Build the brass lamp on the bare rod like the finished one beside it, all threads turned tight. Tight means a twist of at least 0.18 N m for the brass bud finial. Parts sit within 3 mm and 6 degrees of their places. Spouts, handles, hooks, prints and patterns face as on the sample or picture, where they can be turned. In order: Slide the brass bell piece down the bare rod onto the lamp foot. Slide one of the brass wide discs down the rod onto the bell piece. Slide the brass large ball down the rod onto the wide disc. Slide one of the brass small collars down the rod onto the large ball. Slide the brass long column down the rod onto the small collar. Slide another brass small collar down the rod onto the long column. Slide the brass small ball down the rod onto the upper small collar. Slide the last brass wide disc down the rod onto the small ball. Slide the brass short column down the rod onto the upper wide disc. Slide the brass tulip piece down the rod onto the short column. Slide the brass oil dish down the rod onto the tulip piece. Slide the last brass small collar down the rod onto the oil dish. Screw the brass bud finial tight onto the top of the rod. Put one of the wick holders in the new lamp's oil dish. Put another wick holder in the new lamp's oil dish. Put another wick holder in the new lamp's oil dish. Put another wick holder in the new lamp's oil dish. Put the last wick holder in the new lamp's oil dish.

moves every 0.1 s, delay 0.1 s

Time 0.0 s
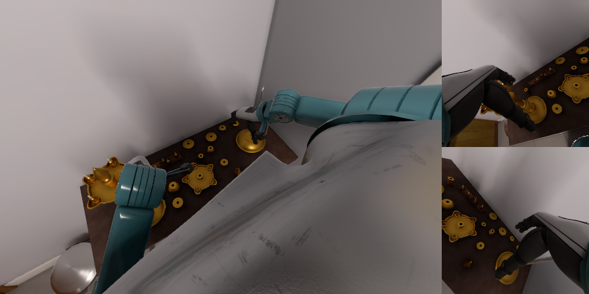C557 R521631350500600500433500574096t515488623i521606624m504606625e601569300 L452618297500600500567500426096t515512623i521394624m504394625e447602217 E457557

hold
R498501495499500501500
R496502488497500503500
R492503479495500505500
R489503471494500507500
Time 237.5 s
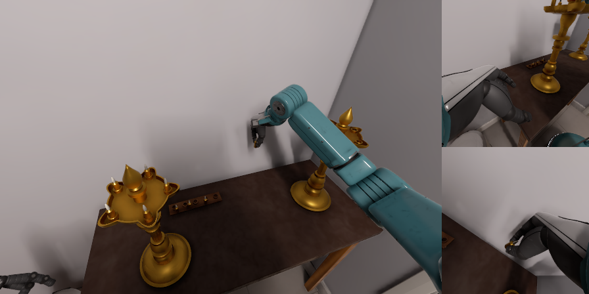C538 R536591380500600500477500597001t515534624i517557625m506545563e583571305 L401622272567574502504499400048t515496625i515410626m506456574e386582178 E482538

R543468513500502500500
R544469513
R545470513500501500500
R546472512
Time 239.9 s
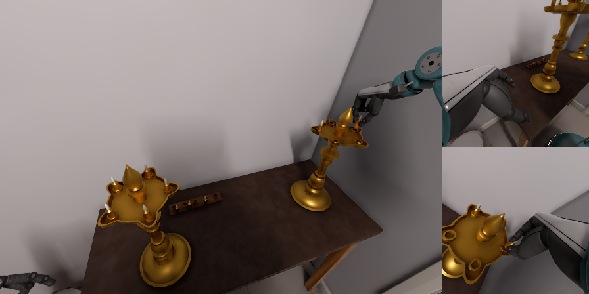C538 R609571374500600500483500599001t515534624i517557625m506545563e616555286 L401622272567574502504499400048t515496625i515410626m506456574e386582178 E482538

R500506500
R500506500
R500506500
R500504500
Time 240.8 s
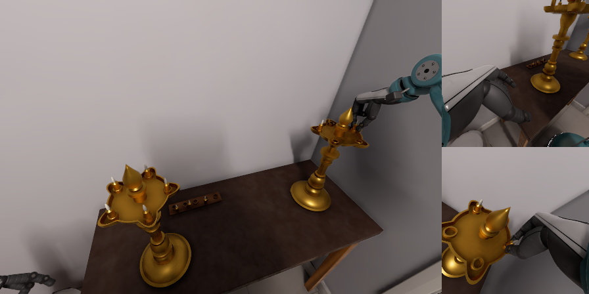C538 R609574374500600500483500599001t517535624i516558626m506545563e616556285 L401622272567574502504499400048t515496625i515410626m506456574e386582178 E482538

Rt500499500i500501500
Rt500498500i500501500
Rt500498500i500502500
Rt500498500i499502500
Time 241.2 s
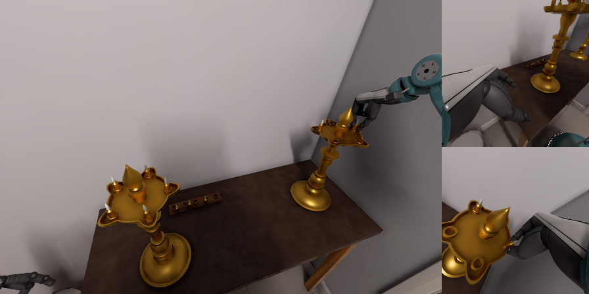C538 R609574374500600500483500599004t517533625i516559626m506545563e616556285 L401622272567574502504499400048t515496625i515410626m506456574e386582178 E482538

Rt500493500i499508499m500499503
Rt499490500i499511499m500500504
Rt499493500m500497505
Rm500499506
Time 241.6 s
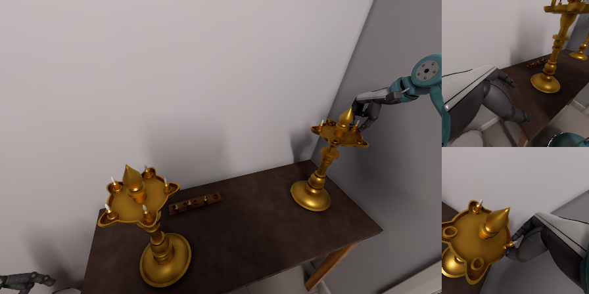C538 R609574374500600500483500599017t516524625i515569625m507544567e616556285 L401622272567574502504499400048t515496625i515410626m506456574e386582178 E482538

Ri500501500m500500504
Rm500501504
Rm500501503
hold
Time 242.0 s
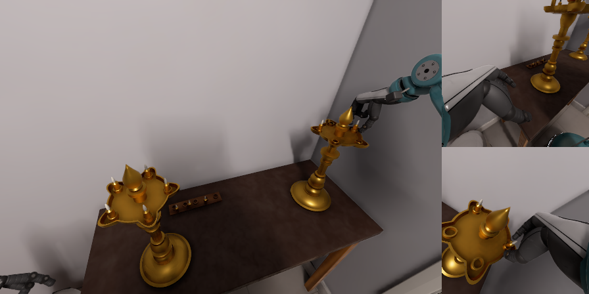C538 R609574374500600500483500599019t516523625i515571625m507543573e616556285 L401622272567574502504499400048t515496625i515410626m506456574e386582178 E482538

R500499500m500500502
R500497500
R500493500
R500487500
R499480499500499500500
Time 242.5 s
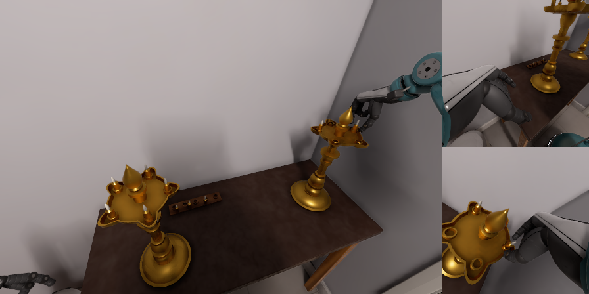C538 R609572374500600500483500599018t516523625i515571625m507543574e616555286 L401622272567574502504499400048t515496625i515410626m506456574e386582178 E482538

R498472497500497500500t499500500
R495464494500494501500
R489457493499491502500
R480456493499488502500
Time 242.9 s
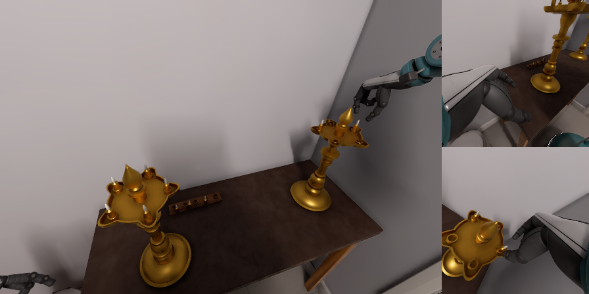C538 R608559372499600500477500597019t515523625i515571625m507543574e613549291 L401622272567574502504499400048t515496625i515410626m506456574e386582178 E482538

R468463494499485501500
R459476495499484501500
R453494498500484501500
R451510499500484501500
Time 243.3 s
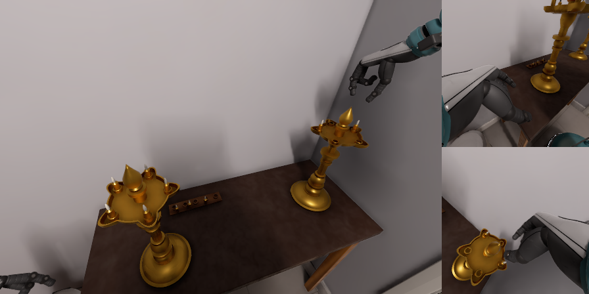C538 R594546370497600499457500590019t515523625i515571625m507543574e606546298 L401622272567574502504499400048t515496625i515410626m506456574e386582178 E482538

R452520500500485501500
R454526500500486500500
R456530499500488500500
R458532499500488500500
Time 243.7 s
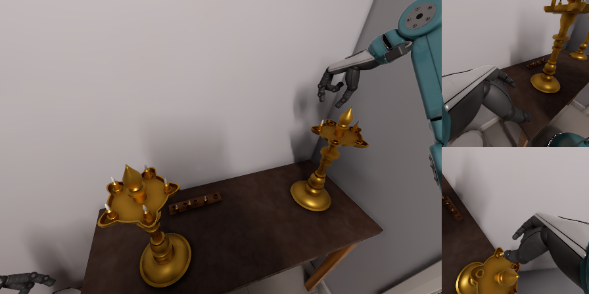C538 R573555370498600498438500579019t515523625i515571625m507543574e602554301 L401622272567574502504499400048t515496625i515410626m506456574e386582178 E482538

R460534499500489500500
R461536498500489500500
R462536498500490500500
R462537498500490500500
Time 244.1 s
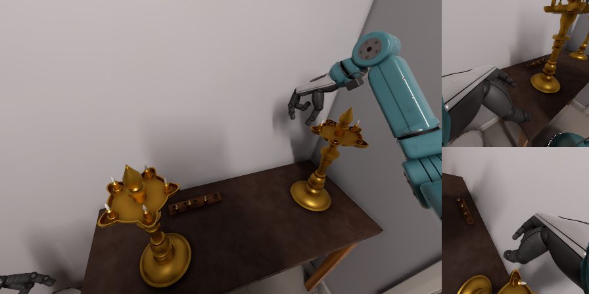C538 R556570369499600498426500568019t515523625i515571625m507543574e597563301 L401622272567574502504499400048t515496625i515410626m506456574e386582178 E482538

R462537497501490500500
R463537497501490500500
R464538497501491500500
R464538497501491500500
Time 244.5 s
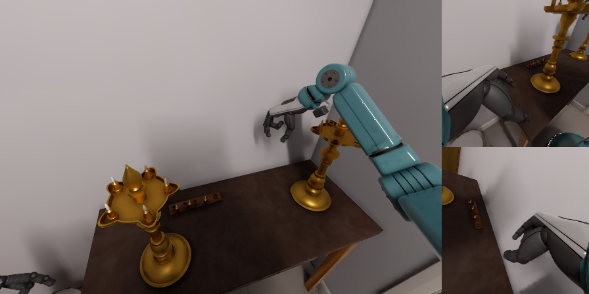C538 R540585368499600499417500556019t515523625i515571625m507543574e590571302 L401622272567574502504499400048t515496625i515410626m506456574e386582178 E482538

R464539496500491500500
R464538496500492500500
R464538496501492500500
R464538495501492500500
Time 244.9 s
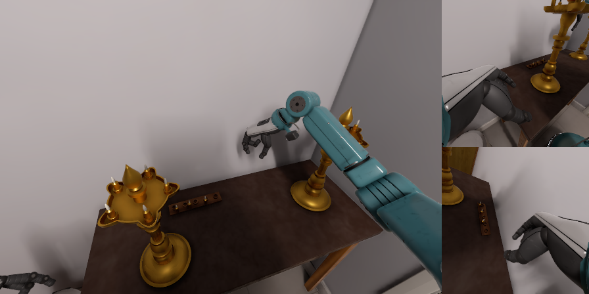C538 R525602367500600499411500545019t515523625i515571625m507543574e581578302 L401622272567574502504499400048t515496625i515410626m506456574e386582178 E482538

R464538495501492500500
R464538495500492500500
R464537495500493500500
R463537495501493500500
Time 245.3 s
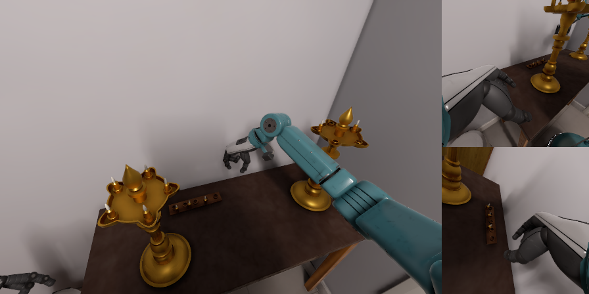C538 R509618365500600499406500534019t515523625i515571625m507543574e570583301 L401622272567574502504499400048t515496625i515410626m506456574e386582178 E482538

R463537495501494500500
R464535495501494500500
R468531495500495500500
R473526495500496500500
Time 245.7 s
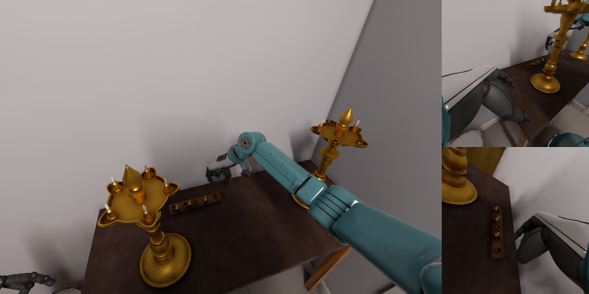C538 R494633363500600500403500525019t515523625i515571625m507543574e557586301 L401622272567574502504499400048t515496625i515410626m506456574e386582178 E482538

R480519497
R487512498501498500500
hold
R499501500
